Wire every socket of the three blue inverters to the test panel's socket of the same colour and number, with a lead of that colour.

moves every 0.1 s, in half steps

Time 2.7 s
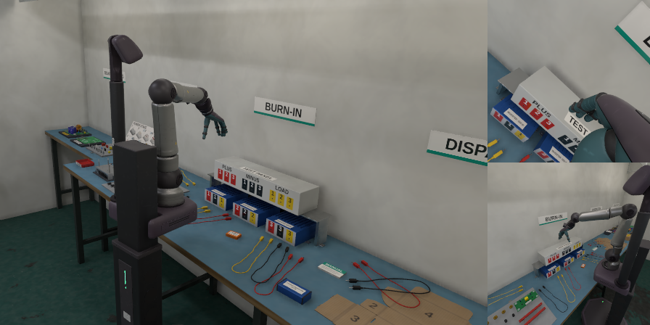C516 R468605721500600500562500578096t515488623i521606624m504606625r487607622l472604602e429541613

R500498498
Rm500498500
Ri498500500m500481499r500489501l500498501
Ri496500500m500456485r500458494l502476507
Ri495500500m502445462r502437467l506446496
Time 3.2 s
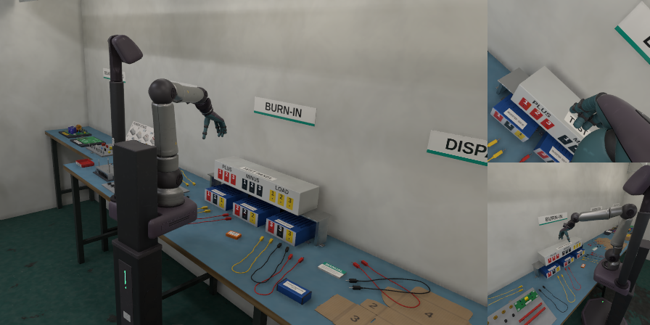C516 R468605721500600500562500578086t515488623i518605624m504572617r487577620l473589608e429541613

Rm502459456r503449447l507439468
Ri498500500m502482469r502476457l505461455
Rl501488464
Rm500499494l500500486
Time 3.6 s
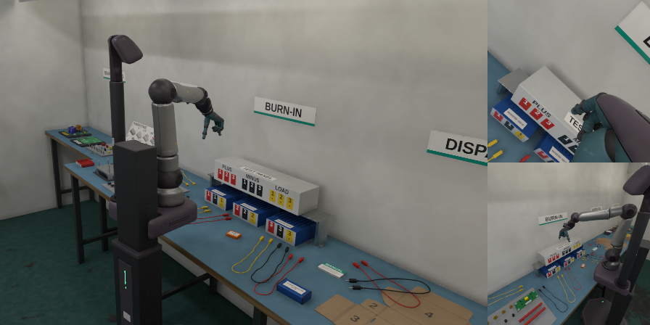C516 R468605721500600500562500578072t515488623i516605624m506544579r490539571l478538564e429541613

Rm500500495r500500498l501500497
R501496496r501500498l501500498
R501484496r501500498e500484500
R501468496r500500498e500468500
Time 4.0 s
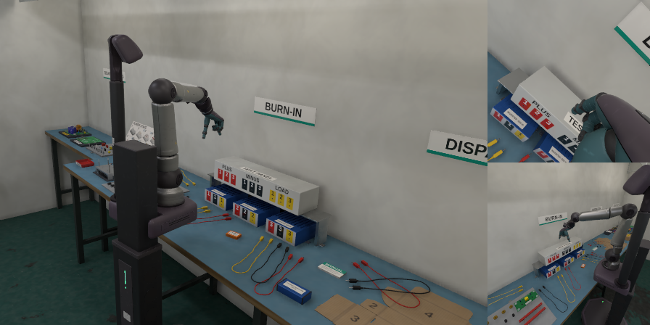C516 R468604721500600500562500578072t515488623i516605624m506544574r491539569l479538561e429541613

R502450498l500501499e500452500
R502438498r500500499e500448500
R500434498r500501499l500501499e500446500
R500438498e500446500
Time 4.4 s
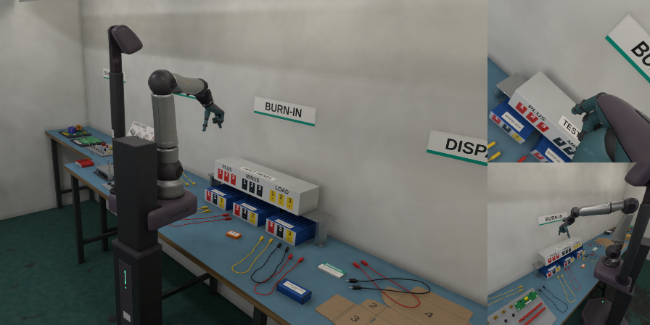C516 R468594721500600500562500578072t515488623i516605624m506544574r490539567l479539560e429533613

R500444498r500501499e500446500
R500448498r500501499e500446500
R500446498e500446500
R501446496e500446500
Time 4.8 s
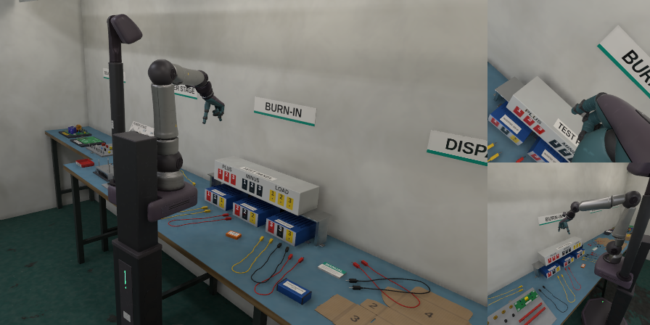C516 R468585721500600500562500578072t515488623i516605624m506544574r490540566l479539560e429524613

R501446496e500446500
R501448496e500446500
R500452498e500446500
R500464498e500450502
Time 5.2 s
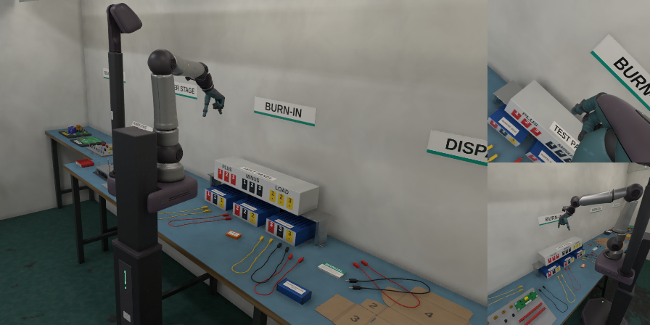C516 R468577721500600500562500578072t515488623i516605624m506544574r490540566l479539560e429515613

R502478498
hold
hold
hold
B501501499
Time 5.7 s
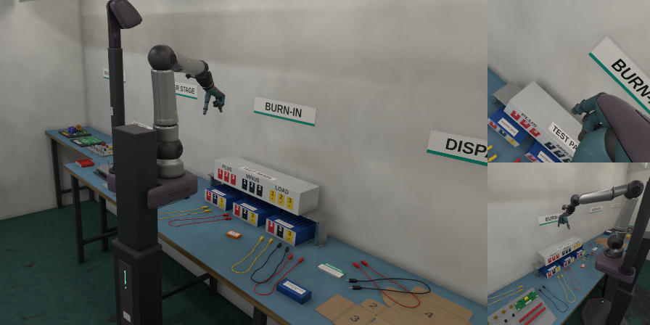C516 R468575721500600500562500578072t515488623i516605624m506544574r490540566l479539560e429511614

B505509491
B513523478
B520537465
B525544459
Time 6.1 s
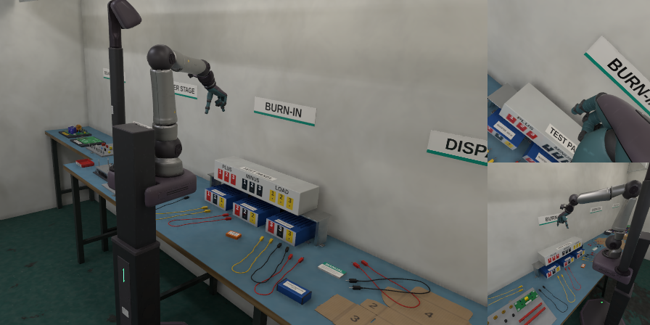C516 R471575726500600500566500575072t515488623i515605624m506544574r490540566l479539560e425511621

B524542461
B519533469
B510518482
hold
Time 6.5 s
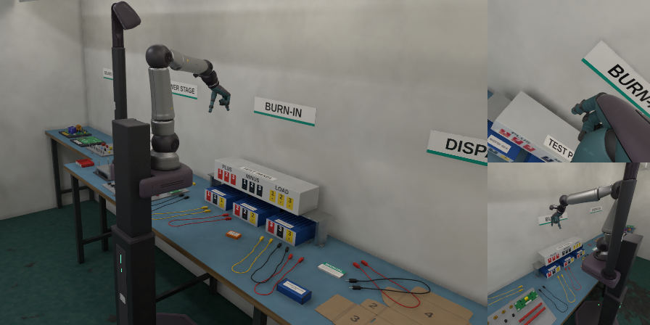C516 R475575739500600499573501569072t515488623i516605624m506544574r490540566l479539560e420511636

R500496486
hold
hold
hold
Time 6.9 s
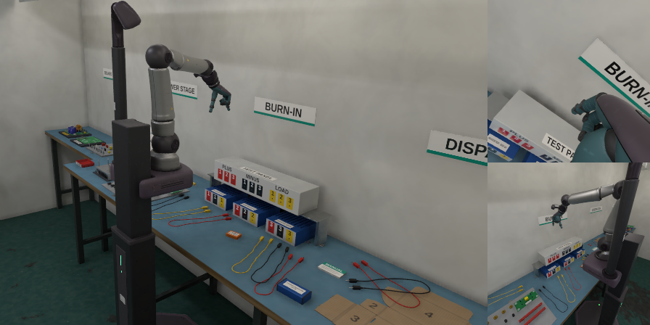C516 R476575736500600500573500569072t515488623i516605624m506544574r490540566l479539560e421511636

hold
hold
hold
hold
R498504500500500502500
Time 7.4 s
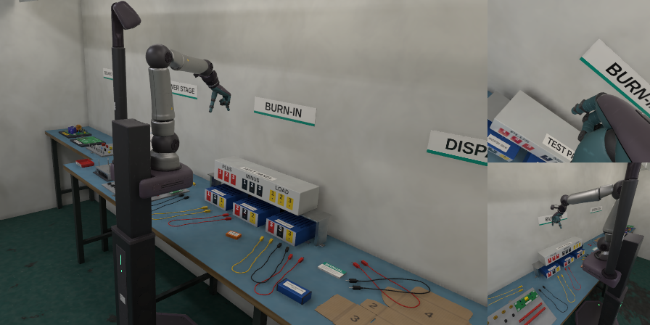C516 R475575737500600500573500569072t515488623i515605624m506544574r490540566l479539560e421511636

R491512507501498504500
R481524515502496511500
R471538526503496517500
R460552534504494523500
